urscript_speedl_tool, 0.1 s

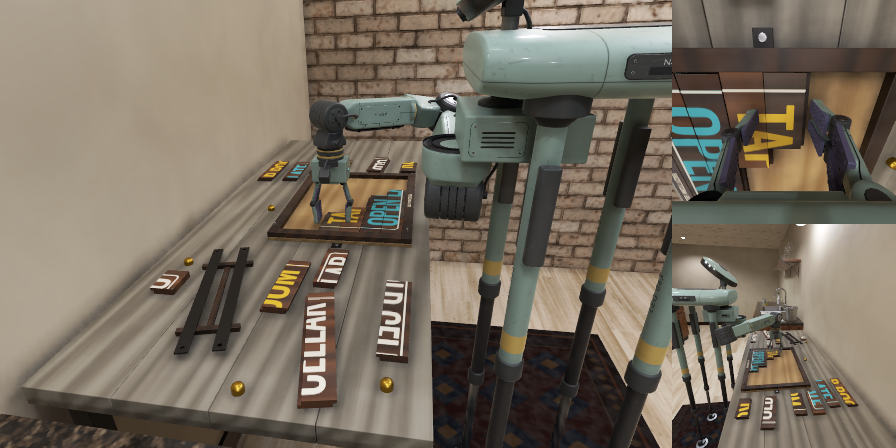R -25 438 988, 0 100 -1, -98 0 19, 64. Base. Camera 479, -2 42 91, 100 4 0

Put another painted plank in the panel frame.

speedl(in_tool([0.001, 0.000, -0.049, 0.00, 0.00, 0.00]), a=5)
rq_move(119)
set_base([0.000, 0.000, 0.00])
